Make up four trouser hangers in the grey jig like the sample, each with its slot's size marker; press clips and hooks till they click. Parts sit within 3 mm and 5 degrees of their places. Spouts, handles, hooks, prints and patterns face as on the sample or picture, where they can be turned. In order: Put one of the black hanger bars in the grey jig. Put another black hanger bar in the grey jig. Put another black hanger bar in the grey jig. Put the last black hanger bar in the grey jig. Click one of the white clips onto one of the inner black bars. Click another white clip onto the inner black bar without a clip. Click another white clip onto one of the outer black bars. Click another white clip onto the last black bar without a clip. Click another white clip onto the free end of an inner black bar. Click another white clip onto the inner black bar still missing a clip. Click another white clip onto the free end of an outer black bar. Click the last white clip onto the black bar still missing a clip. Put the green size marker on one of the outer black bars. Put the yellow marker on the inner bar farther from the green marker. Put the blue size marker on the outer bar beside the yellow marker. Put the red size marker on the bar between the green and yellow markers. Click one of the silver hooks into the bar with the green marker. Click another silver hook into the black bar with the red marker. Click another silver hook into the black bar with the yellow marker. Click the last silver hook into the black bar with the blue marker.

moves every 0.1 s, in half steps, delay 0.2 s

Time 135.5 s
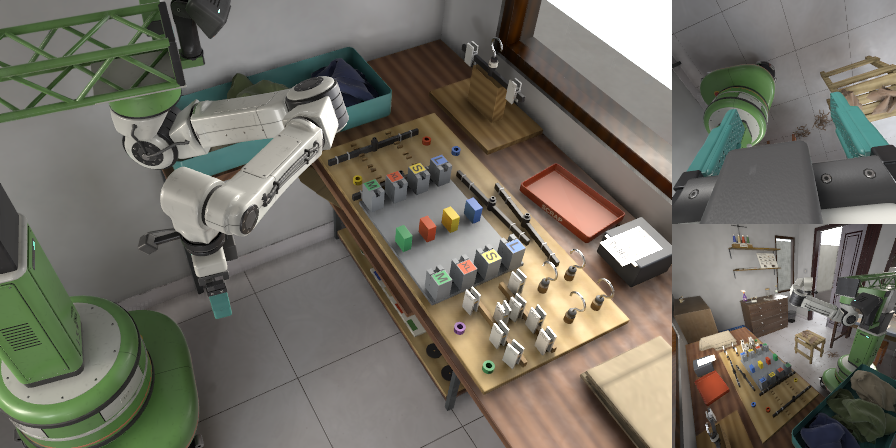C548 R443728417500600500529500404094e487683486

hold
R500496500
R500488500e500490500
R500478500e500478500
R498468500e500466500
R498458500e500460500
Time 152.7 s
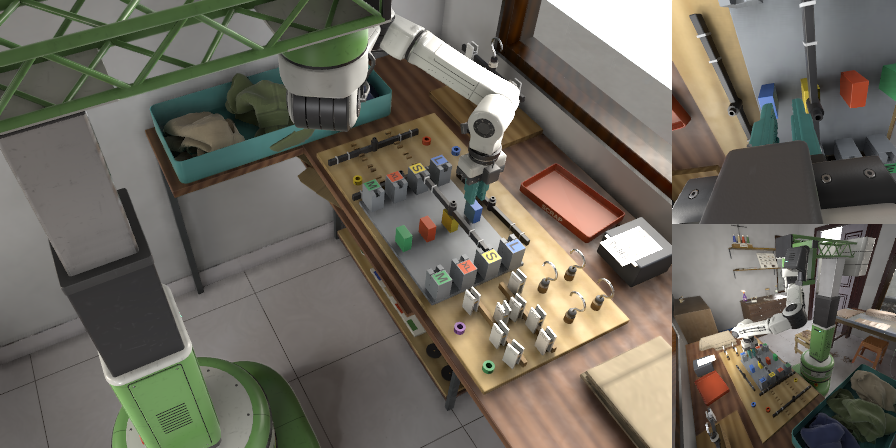C548 R578774514500600500411499454026e516687557

R564550538e538532476
R545536526501498498500e529524481
R523518513
hold
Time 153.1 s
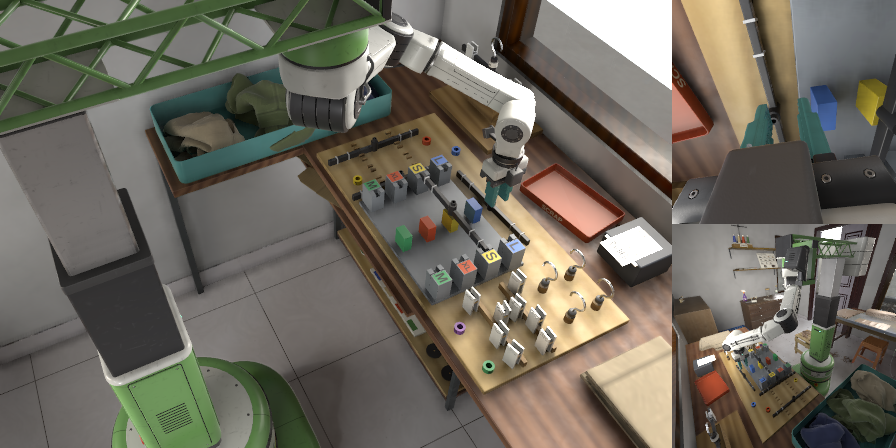C548 R593786522500600500413500452030e524694552

hold
hold
R500526500500500500488
R498552499
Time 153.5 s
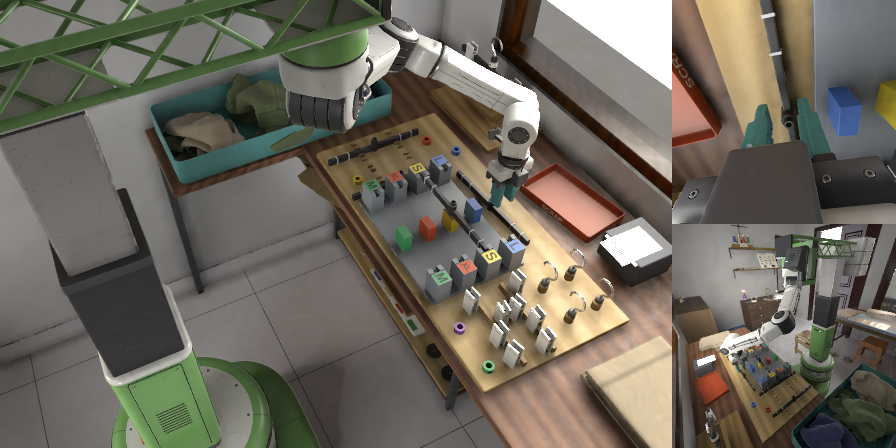C548 R594787523500600500413500451030e525694552

R499562497
R498550499
R500528500
R500510500
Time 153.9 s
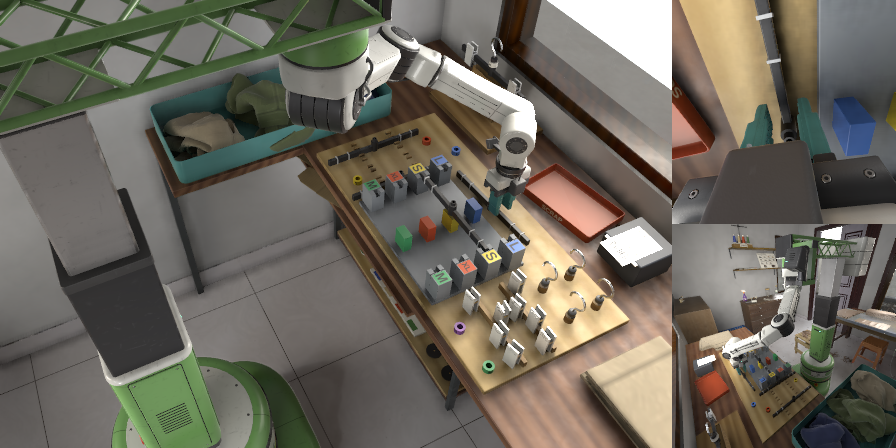C548 R594797523500600500413500451030e525701549

hold
hold
R500498500500500500479
hold
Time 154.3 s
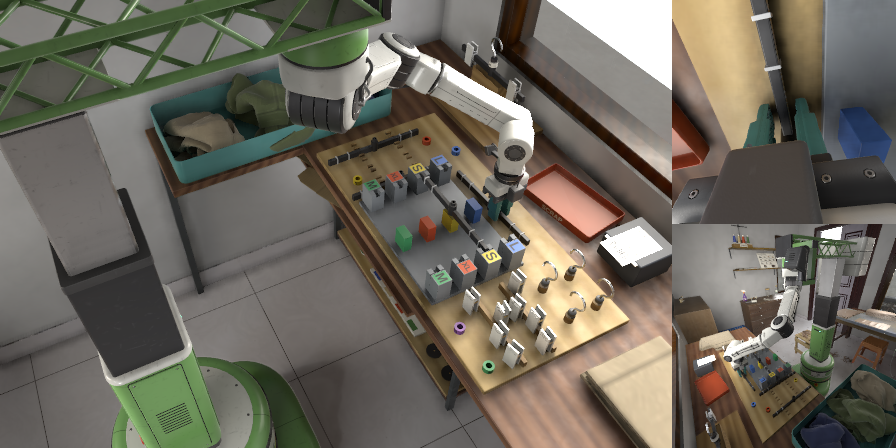C548 R594799523500600500413500451018e526702548

hold
R498494499
R495470497e497478512
R491442496e492460521
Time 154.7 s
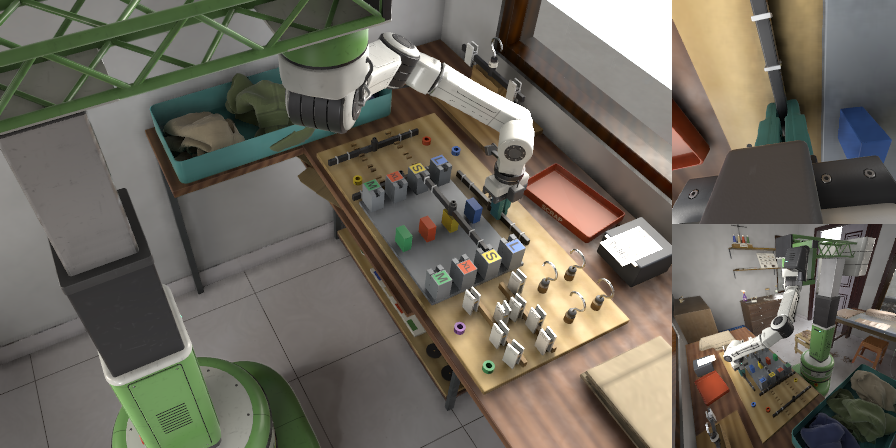C548 R594799523500600500413500451009e525702548

R486416491500502500500e485448526
R480406486e480444528
R465420476500504500500
R449446467499506502500
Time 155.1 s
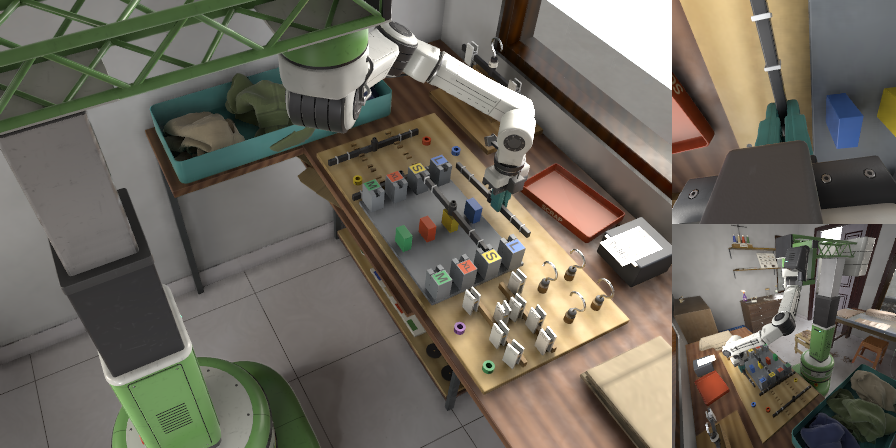C548 R592786522500600500412500452009e522692553

R447484463499506502500
R455510469499506502500
R474516481
R490506493
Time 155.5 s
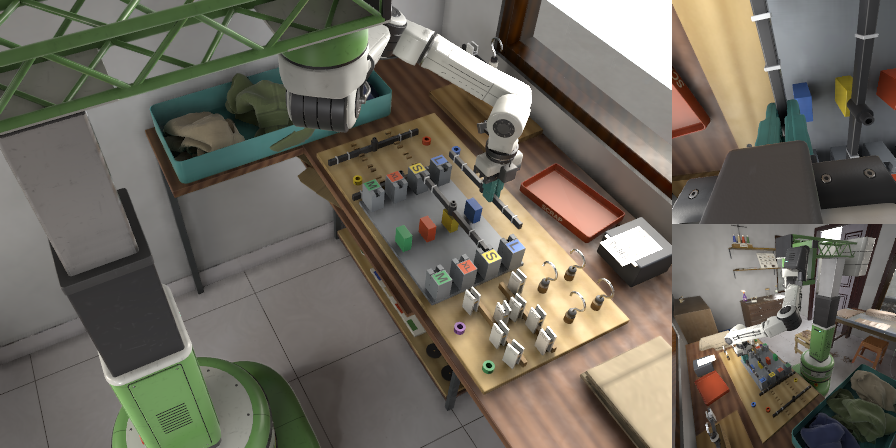C548 R582778516500600500411500455009e517689556

hold
hold
hold
R501508498
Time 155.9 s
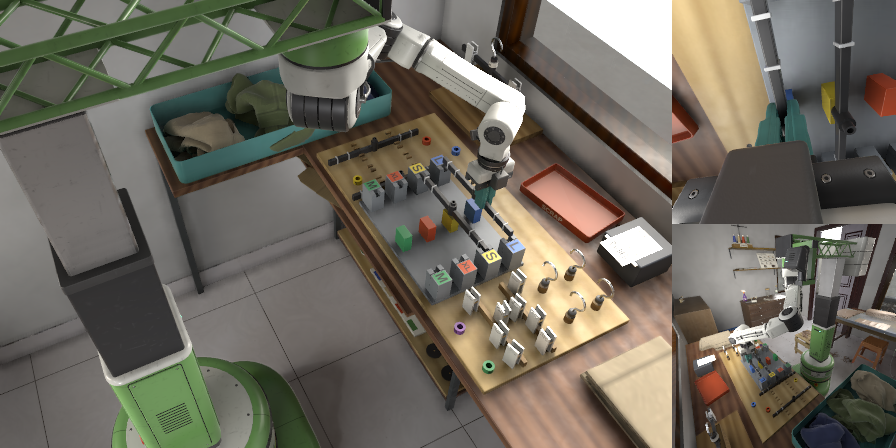C548 R580779514500600499410500456009e516689556

R501516498501498498500
R501520498
R500518500
R500516500e506504496
R500516500
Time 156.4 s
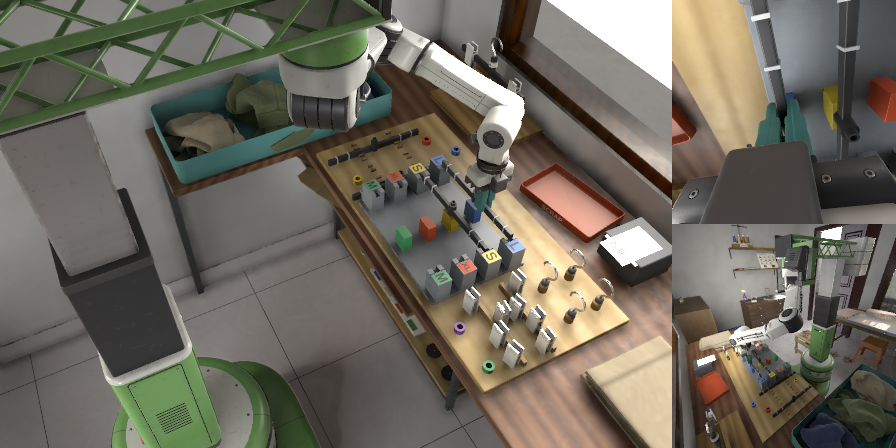C548 R580782514500600500410500456009e517692556

hold
hold
hold
R500500500500498500510
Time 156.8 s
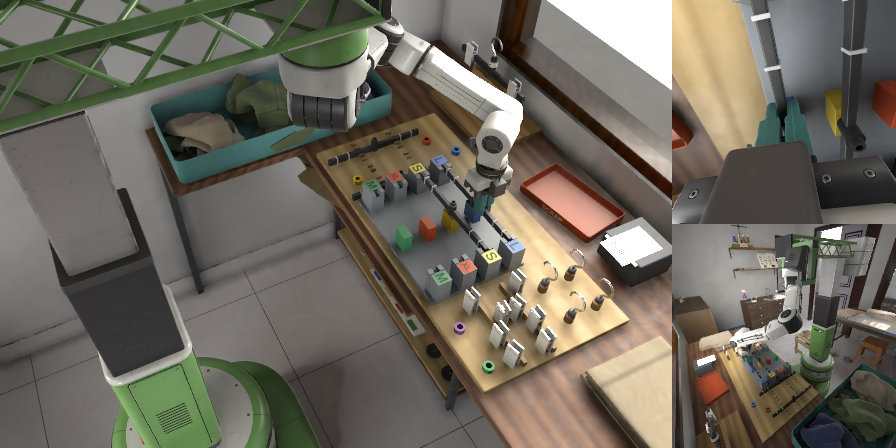C548 R580785514500600500410500456009e517692555

hold
hold
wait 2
R500500500500500500500
R500494500
